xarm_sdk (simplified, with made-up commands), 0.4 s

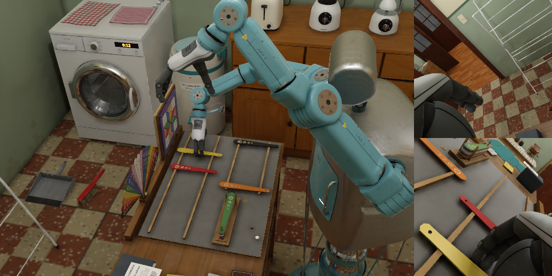R 474 -433 28, -1 4 -100, 33 94 3, 28, tips 15 25 125, 24 68 125, 6 69 126. L 534 51 636, 0 0 -100, -100 0 0, 96, tips 15 12 123, 21 -106 124, 4 -106 125. Base. Camera 574 944 1225, -7 -77 -63, -99 12 -4
right.set_servo_cartesian([473.5, -433.0, 28.3, 178.1, -1.1, 160.9])
right.set_gripper_position(252)
right.move_thumb(15.0, 25.1, 124.8)
right.move_index(23.9, 68.3, 125.5)
right.move_middle(6.2, 68.7, 125.7)
left.set_servo_cartesian([534.2, 50.9, 636.1, -179.7, 0.0, -90.0])
left.set_gripper_position(850)
left.move_thumb(15.2, 12.0, 123.1)
left.move_index(21.2, -105.7, 124.2)
left.move_middle(4.1, -106.2, 125.3)
base.move(0.0, 0.0, 0.0)

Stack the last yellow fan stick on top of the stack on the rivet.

right.set_servo_cartesian([473.6, -432.9, 24.9, 178.1, -1.0, 160.9])
right.set_gripper_position(140)
right.move_thumb(15.1, 32.6, 124.8)
right.move_index(23.9, 63.0, 125.5)
right.move_middle(6.2, 62.2, 125.7)
left.set_servo_cartesian([534.1, 50.9, 636.2, -179.7, 0.0, -90.0])
base.move(-0.1, 0.0, 0.0)
